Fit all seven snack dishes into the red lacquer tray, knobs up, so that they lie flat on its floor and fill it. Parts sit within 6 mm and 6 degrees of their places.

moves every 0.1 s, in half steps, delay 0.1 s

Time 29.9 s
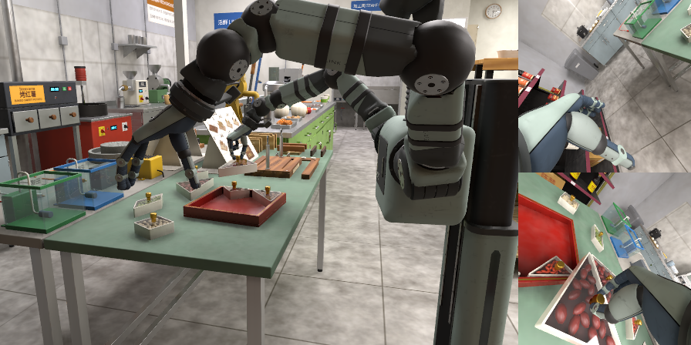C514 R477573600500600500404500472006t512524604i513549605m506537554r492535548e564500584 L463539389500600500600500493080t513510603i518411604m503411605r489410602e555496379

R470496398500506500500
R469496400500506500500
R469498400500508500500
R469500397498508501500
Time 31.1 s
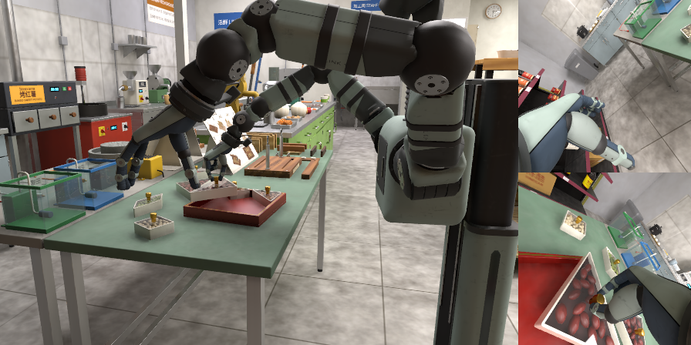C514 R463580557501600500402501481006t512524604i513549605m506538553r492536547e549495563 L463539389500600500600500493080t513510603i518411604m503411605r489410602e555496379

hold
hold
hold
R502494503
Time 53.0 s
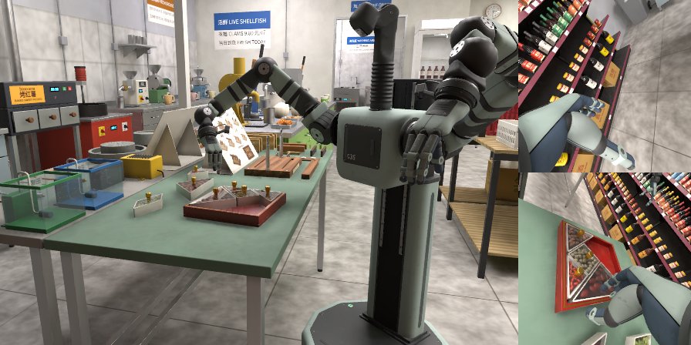C514 R459580585502600500534500406022t512515605i513563606m506537562r492534555e503496615 L565539402500600500577500564080t513510603i518411604m503411605r489410602e637496460

R427500559498512501500
R433506554498510501500
R445514546498508501500
R462518533
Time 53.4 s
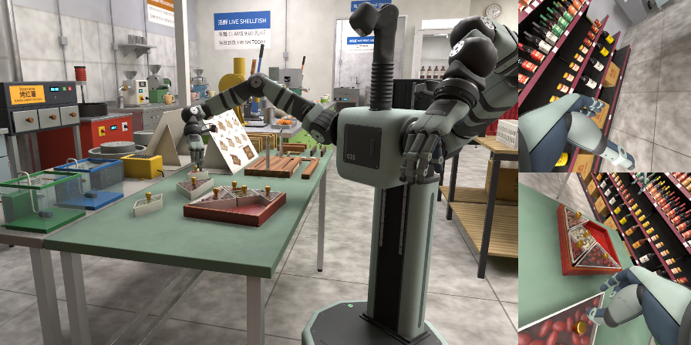C514 R443581598501600500526499403022t512515605i513563606m506537562r492534555e497510626 L564539403500600500577500564080t513510603i518411604m503411605r489410602e637496460

R484518515501502502500
R495514504
hold
R503500500
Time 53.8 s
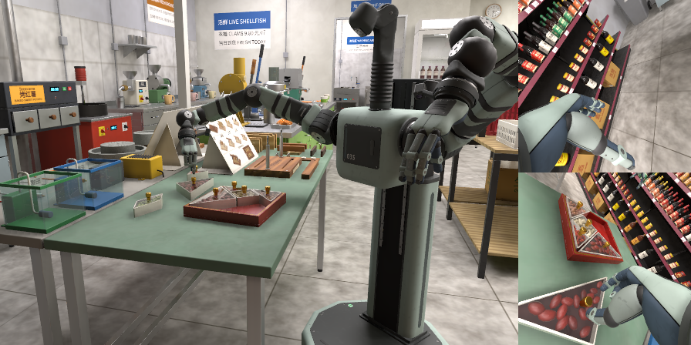C514 R437585602501600500524500403022t512515605i513563606m506537562r492534555e494518628 L564539403500600500577500564080t513510603i518411604m503411605r489410602e637496460

hold
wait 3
R503498498
hold
R504498499
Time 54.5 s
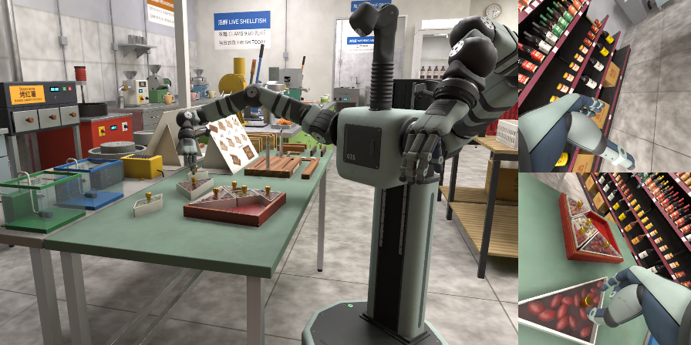C514 R437585602500600500524500403022t512515605i513563606m506537562r492534555e494518628 L564539403500600500577500564080t513510603i518411604m503411605r489410602e637496460

hold
hold
R503506500
R503516500t500503500i500497500
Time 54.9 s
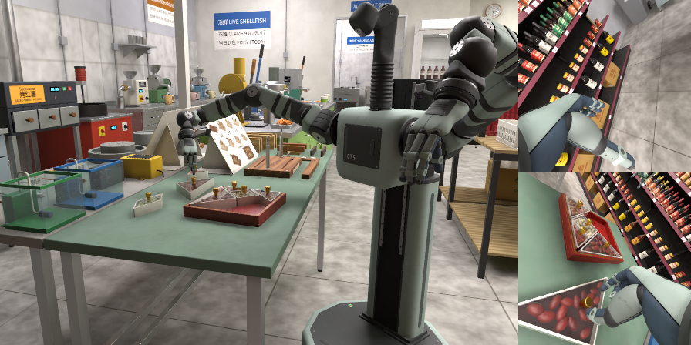C514 R438585602500600500524500403022t512515605i513563606m506537562r492534555e495518628 L564539403500600500577500564080t513510603i518411604m503411605r489410602e637496460

R503524500t500506499i500495499
R503528500t500502500i500498500
R503526500t500503500i500497500
R503520500t501506499i501493499m500500499r500500499
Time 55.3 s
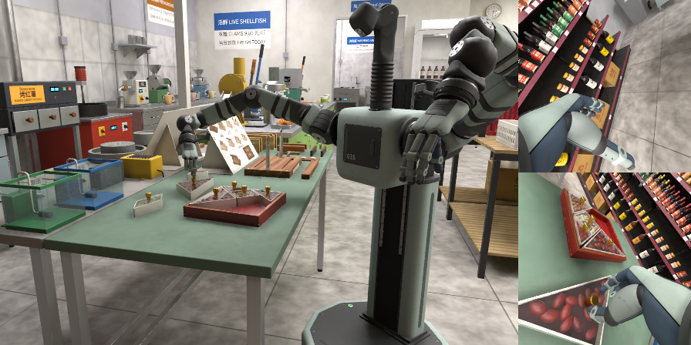C514 R438590602500600500524500403016t512519604i513560605m506537562r492534555e493519627 L564539402500600500577500564080t513510603i518411604m503411605r489410602e637496460

Rt500502500i500497500m499500501r500499500
Rt500504500i500496500
R503498500i499497500m500500501r500500501
Rt500503500i500495500
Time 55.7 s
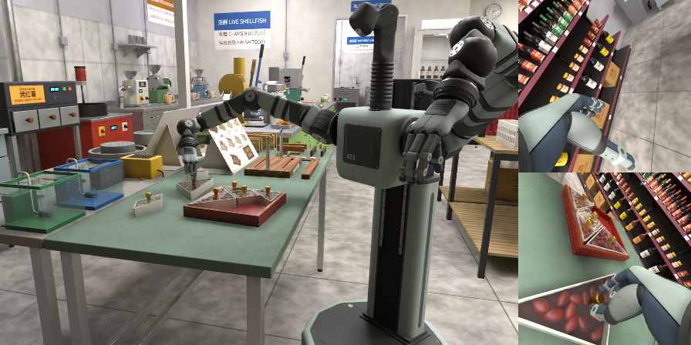C514 R438593602500600500524500403011t513522604i513556605m505536562r492533555e493521627 L564539403500600500577500564080t513510603i518411604m503411605r489410602e637496460

Rt500499500i500495500
Ri501496500
Rt500501500i500499500
Rt501507499i501494498m500500499r500500499
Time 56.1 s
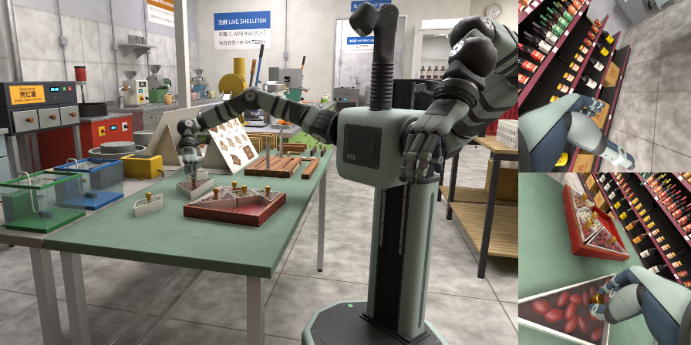C514 R438593602500600500524500403008t513522604i513551606m505536562r492534556e493521627 L564539402500600500577500564080t513510603i518411604m503411605r489410602e637496460

Rt501513497i502489496m500500497r500500497
R501496502t501515495i502486494
R503488500m500500497
R503476500t501515496i502486495m500500497r500500498
R503452500r500500498
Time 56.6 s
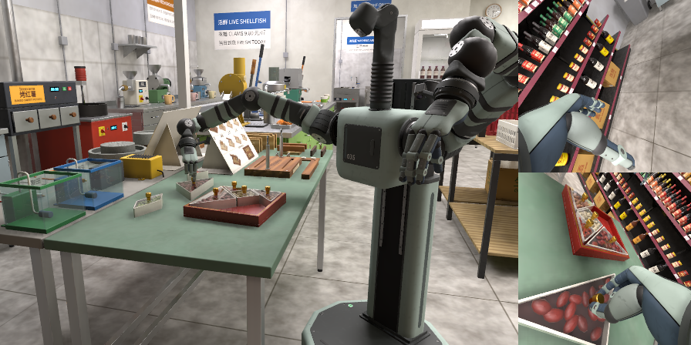C514 R438592602501600500524500403005t513525604i513550605m506537559r492534553e493520627 L564539403500600500577500564080t513510603i518411604m503411605r489410602e637496460

R505434496500502503500m500500497r500500498
R515422478501514502500
R528422458500528500500m500500497r500500498
R537442440500542500500
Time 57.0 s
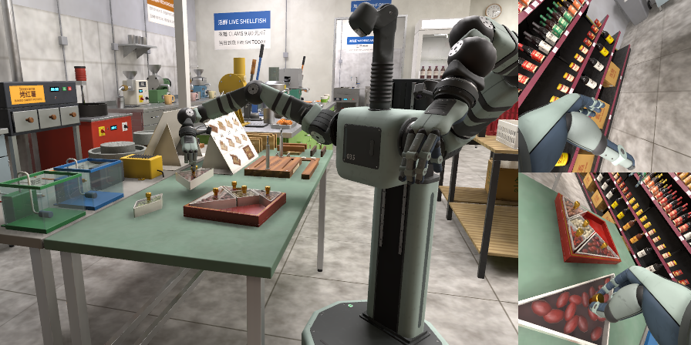C514 R438580600500600500520500402005t513525605i513550605m506537556r492534551e497512627 L564539403500600500577500564080t513510603i518411604m503411605r489410602e637496460

R541468429500554500500e557404452
R544486427500558500500m500501498r500501498
R545494428500558500500
R544498427500558500500
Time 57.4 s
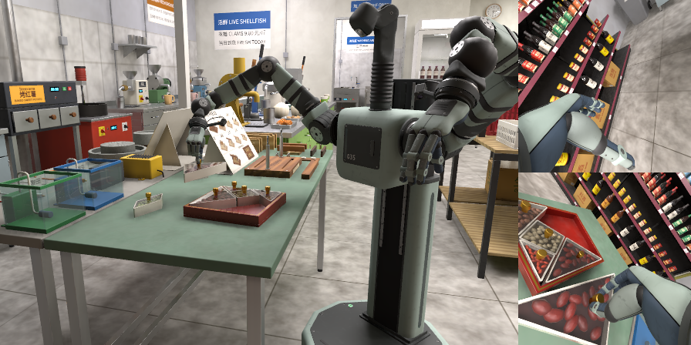C514 R446572586500600500483500402005t513525605i513550605m506537554r492534549e509492618 L564539402500600500577500564080t513510603i518411604m503411605r489410602e637496460

R543498425500558500500
R544496427500558500500r500501499
R544496427500556500500
R542498428498556501500
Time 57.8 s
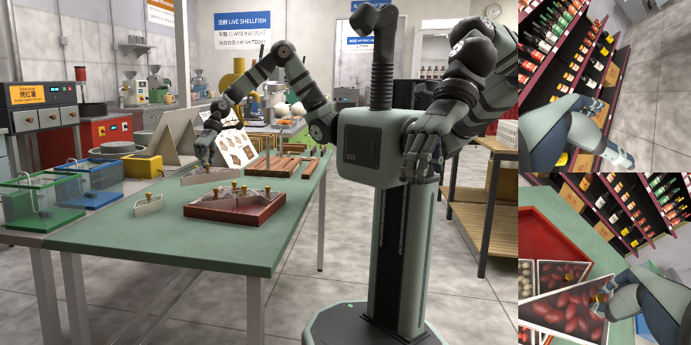C514 R455572569500600500442500419006t513525605i513550605m506538553r492535548e521480604 L564539402500600500577500564080t513510603i518411604m503411605r489410602e637496460

R542498428498558501500
R542498428500558500500
R541498426500558500500
R544502424500558500500e564512403
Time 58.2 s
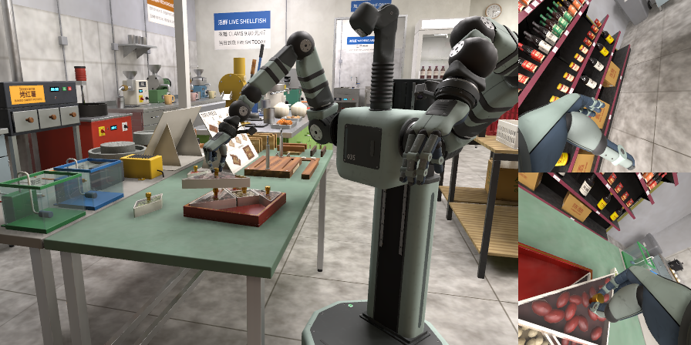C514 R464572553500600500413500450006t513525605i513550605m506538553r492536547e534476584 L564539402500600500577500564080t513510603i518411604m503411605r489410602e637496460

R543506425498552501500e540514435
R535516439498536501500e504514463
R525528457497518500500e479516481
R512528480499508498500e471514490
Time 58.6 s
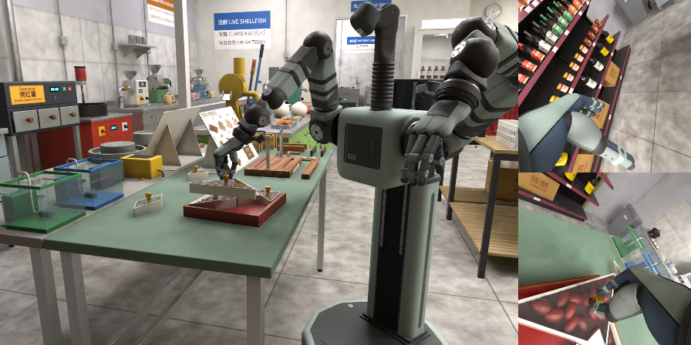C514 R473574537500600501401500484006t513525605i513550605m506538553r492536547e543479569 L565540402500600500577500564080t513510603i518411604m503411605r489410602e637496460

R503522495e473510496
R501510502e483506498
hold
hold
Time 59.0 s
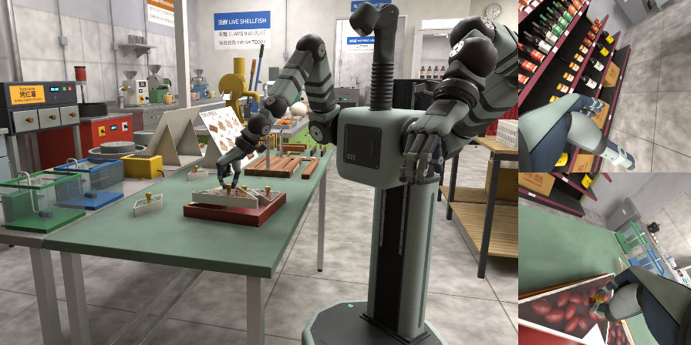C514 R474580534500600500401500487006t513525605i513550605m506538553r492536547e538481568 L564540402500600500577500564080t513510603i518411604m503411605r489410602e637496460

hold
hold
hold
R499496506
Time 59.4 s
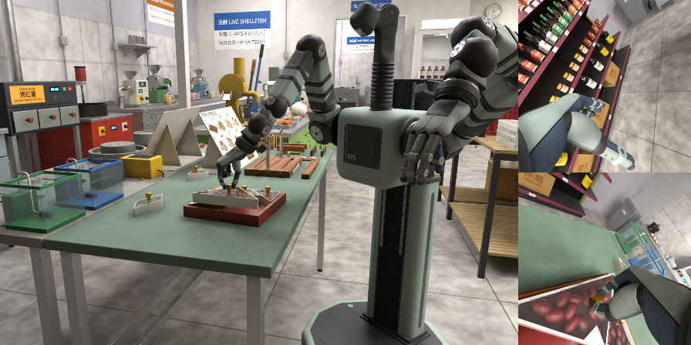C514 R474580534500600500401500487006t513525605i513550605m506538553r492536547e538481568 L565540402500600500577500564080t513510603i518411604m503411605r489410602e637496460

hold
R499496506498500501500
hold
hold
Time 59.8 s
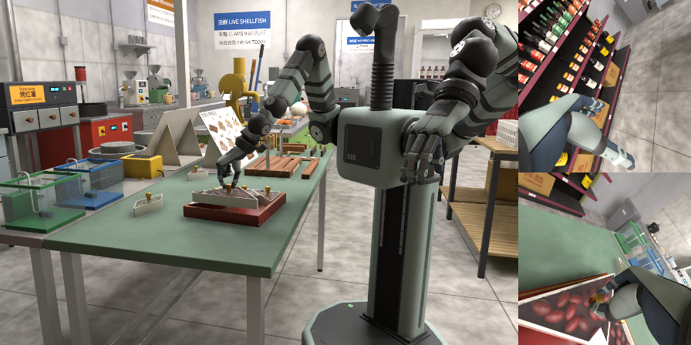C514 R474580535500600500401500487006t513525605i513550605m506538553r492536547e538481569 L565540402500600500577500564080t513510603i518411604m503411605r489410602e637496460

hold
R500500500
R500502497500504500500e488506494
R500506497e483506498
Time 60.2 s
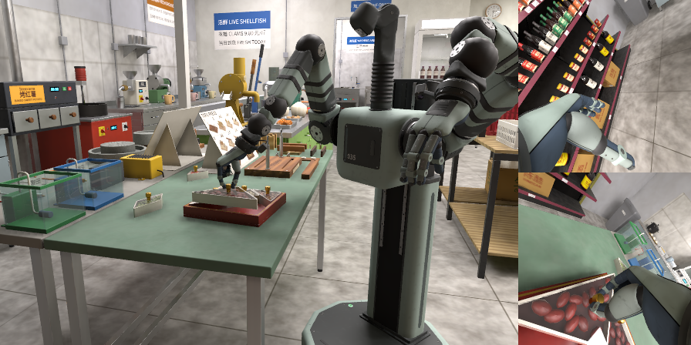C514 R474580534500600500401500487006t513525605i513550605m506538553r492536547e538481568 L565540402500600500577500564080t513510603i518411604m503411605r489410602e637496460

R501508502e483506501
R500506503e484506500
R501506504e488506497
R501506502e492508493
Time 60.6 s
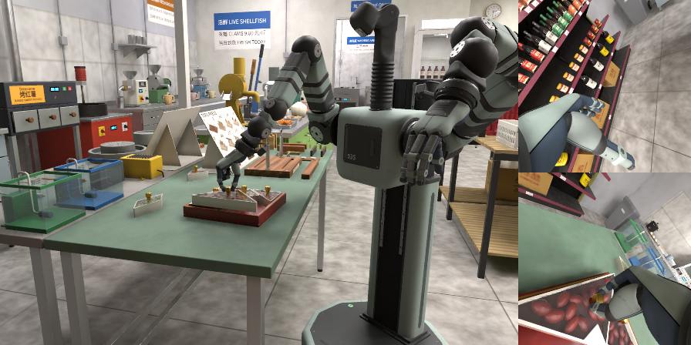C514 R473582534500600500401500489006t513525605i513550605m506538553r492536547e535482569 L564540402500600500577500564080t513510603i518411604m503411605r489410602e637496460

R500506503e492508493
R497506502e492508493
R497506502e491508492
R497508502e491508492
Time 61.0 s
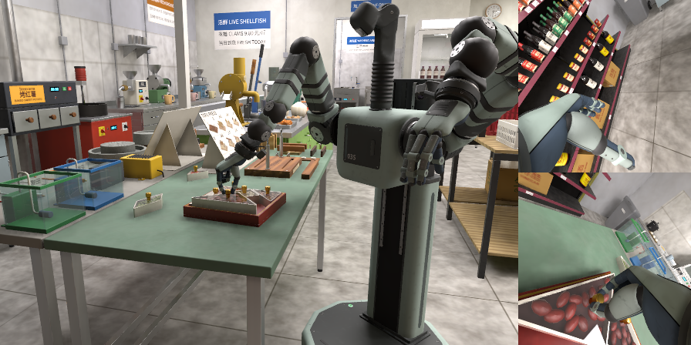C514 R473584534500600500401500489006t513525605i513550605m506538553r492536547e533483568 L565540402500600500577500564080t513510603i518411604m503411605r489410602e637496460

R497506502e491508495
R497506502
R497506502
R497506502
